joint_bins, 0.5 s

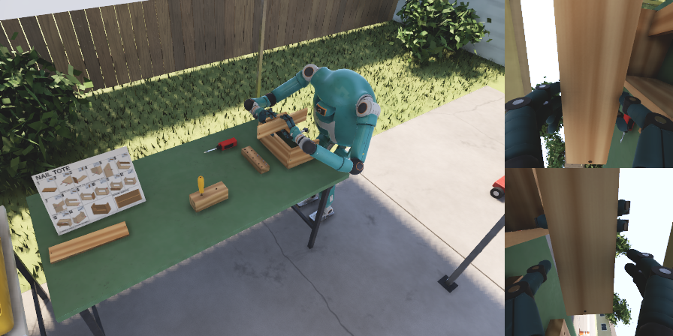R joints 57 35 -14 92 119 -62 -56, 532 -10 241, 0 100 0, 7 0 100, 110, tips 0 -65 145, 12 63 147, -12 62 147. L joints 51 38 -15 105 120 -58 -54, 471 9 243, -3 -100 1, -6 -1 -100, 79, tips 0 52 146, 12 -44 147, -12 -44 147. Torso joints 422. Base. Camera 1529 1197 1359, -43 -59 -68, -83 55 5

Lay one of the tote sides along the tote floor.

122 136 138 127 136 117 124 223 128 128 128 128 128 128 128 128 128 128 128 128 128 128 128 128 129 128 128 128 128 128 128 128 128 128 128 128 128 128
